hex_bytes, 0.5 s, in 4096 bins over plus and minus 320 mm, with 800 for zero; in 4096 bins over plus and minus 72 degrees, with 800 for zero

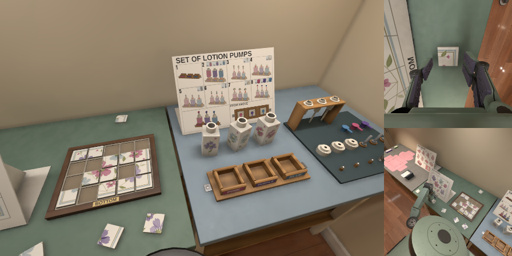R -550 461 66, 0 100 0, 29 0 -96, 62. Base. Camera 512, 0 68 74, 100 0 0

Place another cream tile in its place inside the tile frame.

7FF8028908008008007CA800800800
